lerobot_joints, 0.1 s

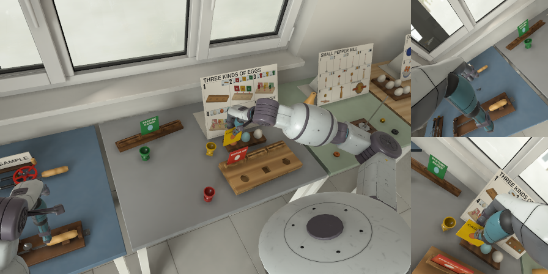R joints 119 56 -74 118 56 -81 55, 758 -214 165, 5 -7 -100, 100 8 5, 0, tips 22 49 153, 30 68 155, 6 68 155. L joints 49 70 25 122 74 -98 23, 579 507 261, 0 0 -100, -100 0 0, 119, tips 21 14 152, 30 -130 154, 6 -130 154. Torso joints 278. Base. Camera 110 311 1022, 57 -34 -75, -41 -91 10
{"right_j1.pos": 118.9, "right_j2.pos": 56.4, "right_j3.pos": -73.6, "right_j4.pos": 118.0, "right_j5.pos": 56.2, "right_j6.pos": -81.4, "right_j7.pos": 54.8, "right_grip.pos": 0, "right_thumb_x.pos": 21.6, "right_thumb_y.pos": 49.1, "right_thumb_z.pos": 153.3, "right_index_x.pos": 30.4, "right_index_y.pos": 67.8, "right_index_z.pos": 154.6, "right_middle_x.pos": 6.0, "right_middle_y.pos": 68.1, "right_middle_z.pos": 154.9, "left_j1.pos": 48.5, "left_j2.pos": 70.4, "left_j3.pos": 24.8, "left_j4.pos": 122.2, "left_j5.pos": 74.3, "left_j6.pos": -98.2, "left_j7.pos": 22.9, "left_grip.pos": 100, "left_thumb_x.pos": 21.4, "left_thumb_y.pos": 13.5, "left_thumb_z.pos": 151.9, "left_index_x.pos": 29.9, "left_index_y.pos": -129.6, "left_index_z.pos": 153.6, "left_middle_x.pos": 5.8, "left_middle_y.pos": -130.1, "left_middle_z.pos": 154.5, "t1.pos": 277.6, "forward.pos": 0.0, "left.pos": 0.0, "turn_left.pos": 0.0}

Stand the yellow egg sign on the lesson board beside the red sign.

{"right_j1.pos": 118.3, "right_j2.pos": 62.3, "right_j3.pos": -73.6, "right_j4.pos": 121.6, "right_j5.pos": 56.1, "right_j6.pos": -80.4, "right_j7.pos": 53.7, "right_grip.pos": 0, "right_thumb_x.pos": 23.3, "right_thumb_y.pos": 67.6, "right_thumb_z.pos": 146.9, "right_index_x.pos": 29.2, "right_index_y.pos": 57.8, "right_index_z.pos": 150.6, "right_middle_x.pos": 6.3, "right_middle_y.pos": 61.4, "right_middle_z.pos": 151.9, "left_j1.pos": 48.6, "left_j2.pos": 70.5, "left_j3.pos": 24.6, "left_j4.pos": 122.2, "left_j5.pos": 74.3, "left_j6.pos": -98.2, "left_j7.pos": 22.9, "left_grip.pos": 100, "left_thumb_x.pos": 21.4, "left_thumb_y.pos": 13.5, "left_thumb_z.pos": 151.9, "left_index_x.pos": 29.9, "left_index_y.pos": -129.6, "left_index_z.pos": 153.6, "left_middle_x.pos": 5.8, "left_middle_y.pos": -130.1, "left_middle_z.pos": 154.5, "t1.pos": 277.7, "forward.pos": -0.1, "left.pos": -0.1, "turn_left.pos": 0.0}
